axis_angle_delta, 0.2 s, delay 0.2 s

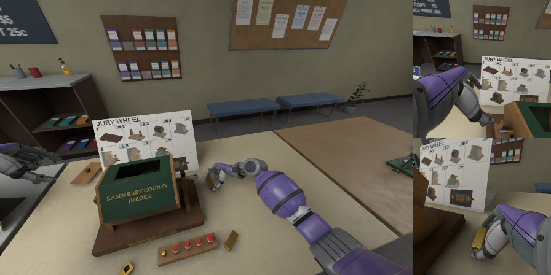R 555 -143 814, -8 61 -78, 99 13 0, 40, tips 16 8 124, 15 82 125, 6 44 74, -10 40 66. L 511 301 1073, 19 -56 -81, -95 -31 -1, 47, tips 15 -4 124, 15 -89 125, 6 -43 74, -10 -40 66. Base. Head -15 35. Camera 165 -22 1348, 79 -21 -57, -25 -97 0

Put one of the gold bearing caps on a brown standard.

right position: 0.0 0.0 -0.1; rotation: -0.70 -0.49 -0.52 0.1; gripper: 1.8; thumb: 0.1 3.0 -0.4; index: 0.2 -3.1 -0.6; middle: 0.0 0.0 -0.3; ring: 0.0 0.0 -0.2
left position: 0.0 0.0 0.0; gripper: 4.7; thumb: 0.0 0.0 0.0; index: 0.0 0.0 0.0; middle: 0.0 -0.1 0.0; ring: 0.0 0.0 0.0
